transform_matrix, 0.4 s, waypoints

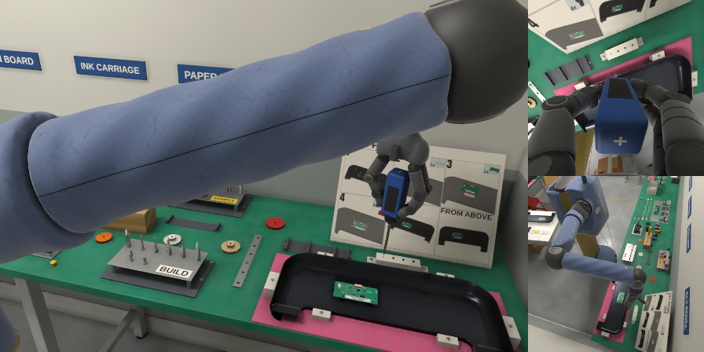R 713 -704 213, -1 -2 -100, -34 -94 2, 36, tips 0 -28 176, 15 30 178, -15 30 178. Base. Camera -143 -681 680, 84 29 -45, 33 -94 2
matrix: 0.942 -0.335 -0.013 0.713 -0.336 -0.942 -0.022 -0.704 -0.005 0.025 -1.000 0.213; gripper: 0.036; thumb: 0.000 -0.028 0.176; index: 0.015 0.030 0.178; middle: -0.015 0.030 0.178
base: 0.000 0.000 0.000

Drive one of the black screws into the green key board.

matrix: 0.942 -0.335 -0.022 0.653 -0.336 -0.942 -0.029 -0.702 -0.011 0.035 -0.999 0.211; gripper: 0.021; thumb: 0.000 -0.002 0.166; index: 0.015 0.006 0.170; middle: -0.015 0.007 0.171
base: 0.000 0.000 0.001
